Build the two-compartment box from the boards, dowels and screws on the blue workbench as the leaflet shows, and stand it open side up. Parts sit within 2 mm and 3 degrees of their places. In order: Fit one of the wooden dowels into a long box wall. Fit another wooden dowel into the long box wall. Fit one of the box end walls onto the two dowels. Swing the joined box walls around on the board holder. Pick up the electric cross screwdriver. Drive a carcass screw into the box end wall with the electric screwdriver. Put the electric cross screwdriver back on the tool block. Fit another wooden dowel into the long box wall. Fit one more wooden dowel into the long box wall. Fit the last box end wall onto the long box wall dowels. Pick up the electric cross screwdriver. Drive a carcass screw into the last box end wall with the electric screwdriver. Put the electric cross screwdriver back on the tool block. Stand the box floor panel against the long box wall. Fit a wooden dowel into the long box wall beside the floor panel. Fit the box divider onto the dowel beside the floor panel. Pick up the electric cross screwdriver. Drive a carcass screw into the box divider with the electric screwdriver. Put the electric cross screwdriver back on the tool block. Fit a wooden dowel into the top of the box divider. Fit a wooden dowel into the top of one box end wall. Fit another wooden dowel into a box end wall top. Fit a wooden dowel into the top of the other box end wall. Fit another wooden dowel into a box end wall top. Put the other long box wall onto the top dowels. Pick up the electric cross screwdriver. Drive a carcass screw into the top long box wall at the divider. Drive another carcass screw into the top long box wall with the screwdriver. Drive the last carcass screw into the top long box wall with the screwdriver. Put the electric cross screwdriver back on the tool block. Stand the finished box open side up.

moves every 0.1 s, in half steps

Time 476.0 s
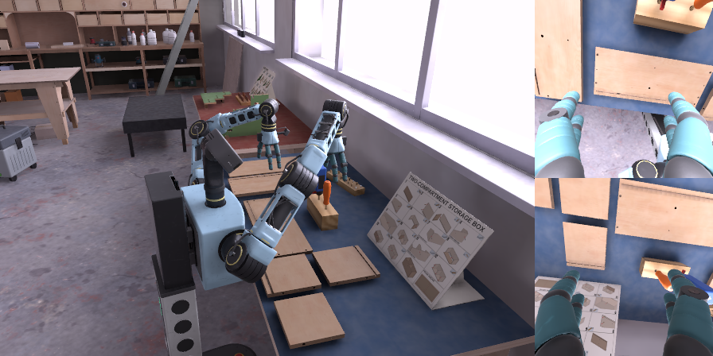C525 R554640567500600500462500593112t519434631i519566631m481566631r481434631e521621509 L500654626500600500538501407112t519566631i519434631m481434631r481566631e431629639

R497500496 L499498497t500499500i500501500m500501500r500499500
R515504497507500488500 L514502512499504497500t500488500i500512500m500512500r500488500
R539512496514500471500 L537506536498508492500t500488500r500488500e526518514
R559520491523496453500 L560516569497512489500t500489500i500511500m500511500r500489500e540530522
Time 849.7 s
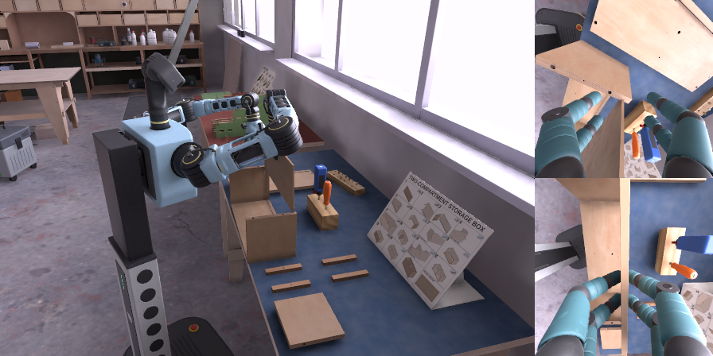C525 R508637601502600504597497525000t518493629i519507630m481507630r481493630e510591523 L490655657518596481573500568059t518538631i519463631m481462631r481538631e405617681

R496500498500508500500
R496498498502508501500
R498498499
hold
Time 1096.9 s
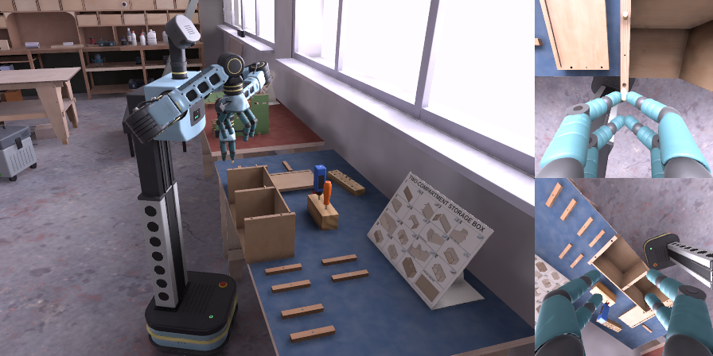C525 R475600553506600502412504548060t519462631i519538631m481538631r481461631e409583530 L456657642500600500523500403004t519510631i519490631m481495631r481507630e489581707

L496532503
hold
hold
hold
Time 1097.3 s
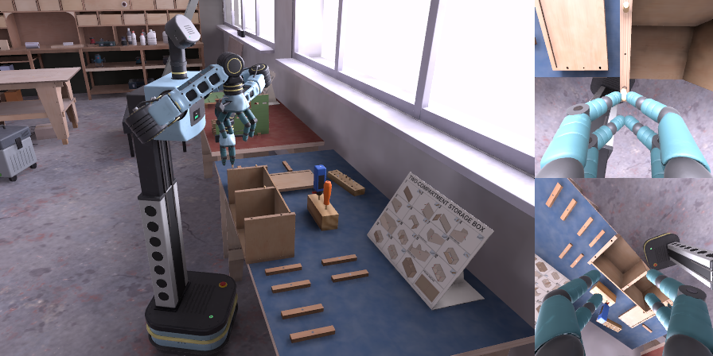C525 R475600553506600502412504547060t519462631i519538631m481538631r481461631e409583530 L455662642500600500523500403004t519510631i519490631m481495631r481507630e490583706

hold
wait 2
L499506502t500495498i500508497m500507497r500494497
L502510501r500493497
L502512501i500509497
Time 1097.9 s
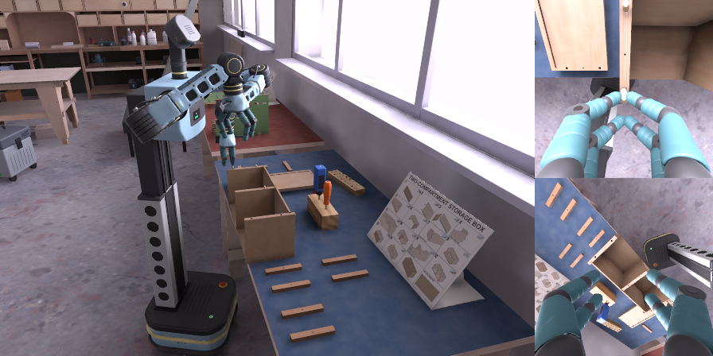C525 R475600553506600502412504547060t519462631i519538631m481538631r481461631e409583530 L456663642500600500523500403004t519510631i519490631m481495631r481507630e490583706

L500510500
L499508502
L497508501
hold
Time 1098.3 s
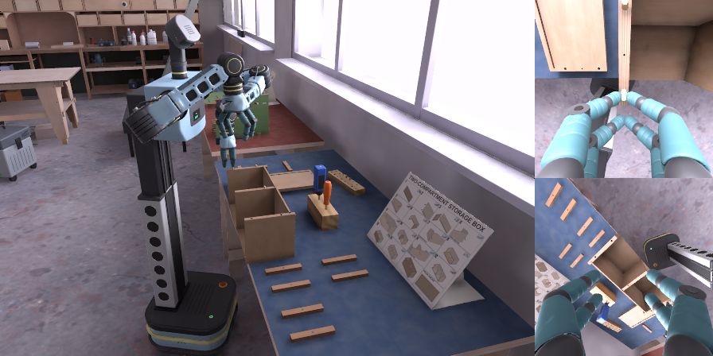C525 R475600553506600502412504547060t519462631i519538631m481538631r481461631e409583530 L456664641500600500523500403003t519510631i519490631m481495631r481507630e490584706

hold
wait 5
Lt500498499i500504498m500504498r500497498
Lt500499500i500499500m500501500r500501500
Lt500502500i500498500m500498500r500502500
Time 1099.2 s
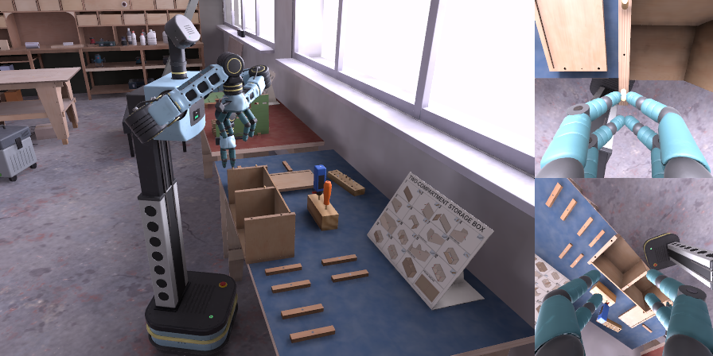C525 R475600553506600502412504547060t519462631i519538631m481538631r481461631e409583530 L456664641500600500523500403005t519510630i519489631m481495631r481508630e490584705

Lt500505500i500496500m500495500r500504500
L498500504t500512500i500490499m500486500r500510500
Lt500511500i500488499m500484500r500513500
Li500492499
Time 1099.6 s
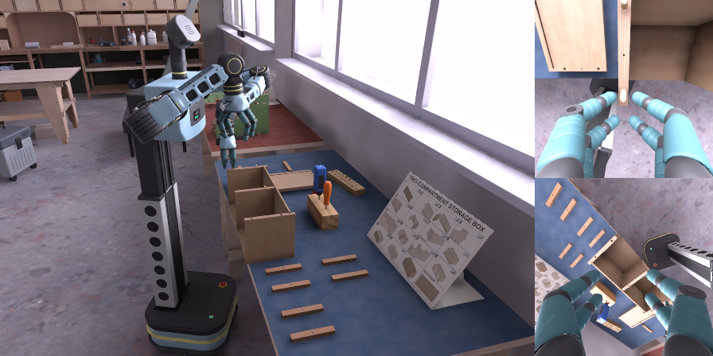C525 R475600553506600502412504547060t519462631i519538631m481538631r481461631e409583530 L456664641500600500523500403023t519520631i519481631m481484631r481517631e490585706

Li500496500m500493500
hold
hold
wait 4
L507508504
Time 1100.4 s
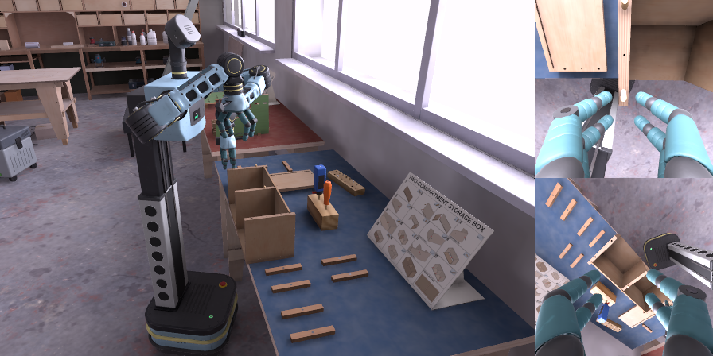C525 R475600553506600502412504547060t519462631i519538631m481538631r481461631e409583530 L456664641500600500523500403030t519523631i519477631m481477631r481523631e490585706

L523526508
L531546510
L525564509
L512574507
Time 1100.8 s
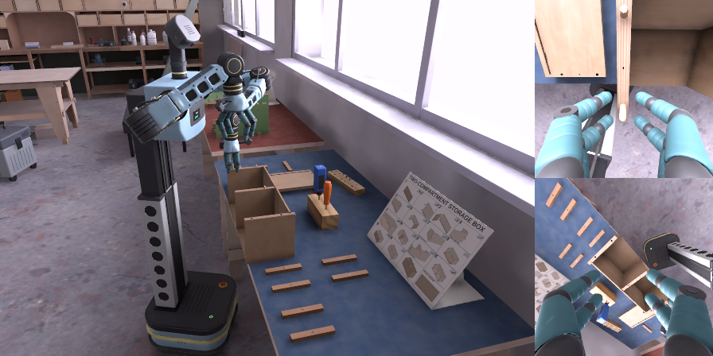C525 R475600553506600502412504547060t519462631i519538631m481538631r481461631e409583530 L459669642500600500523500403030t519523631i519477631m481477631r481523630e490588707

L501578503
R496498503 L496570503
L496556503
L498542504
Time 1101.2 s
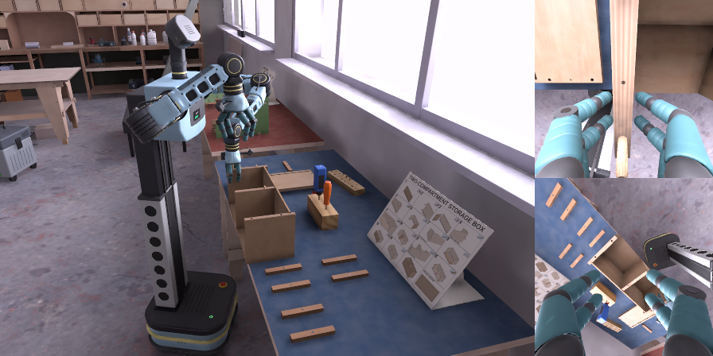C525 R475600553506600502412504548060t519462631i519538631m481538631r481461631e409583530 L460682642500600500523500403030t519523631i519477631m481477631r481523630e490594705

L498532504
L499528502
L498528504
L498530504
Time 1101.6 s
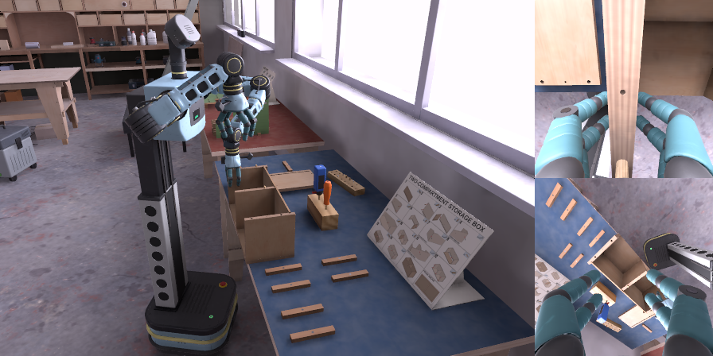C525 R475600553506600502412504547060t519462631i519538631m481538631r481461631e409583530 L460686642500600500523500403030t519523631i519477631m481477631r481523630e490597704

L500534504
L500536504
L500540504
L500538504
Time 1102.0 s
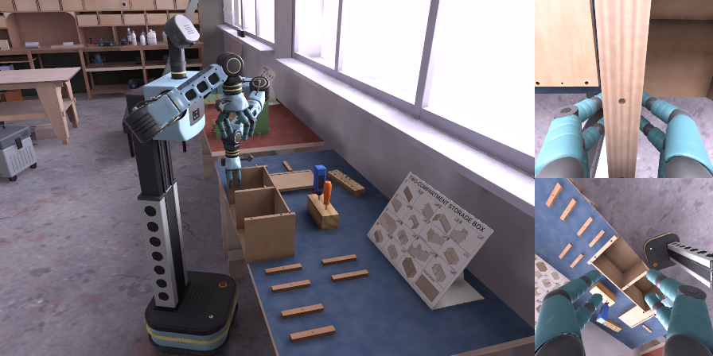C525 R474600553506600502412504547060t519462631i519538631m481538631r481461631e409583530 L460689642500600500523499403030t519523631i519477631m481477631r481523630e490598704

L500536504
hold
hold
hold
L500492504
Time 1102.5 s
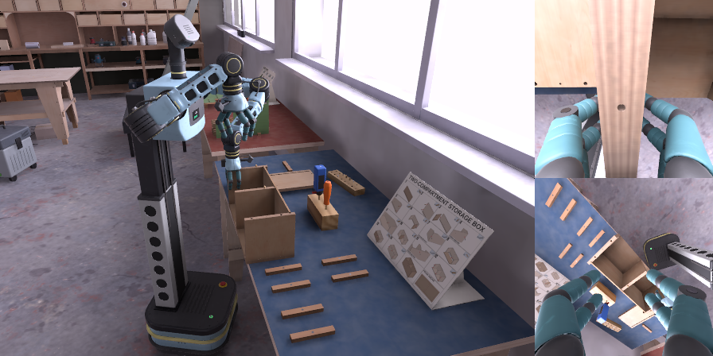C525 R474600553506600502412504547060t519462631i519538631m481538631r481461631e409583530 L460690642500600499523499403030t519523631i519477631m481477631r481523630e490599703

L500454504e503466506
L501404503
L498358504t500496500i500505500m500504500r500496500
L494336506
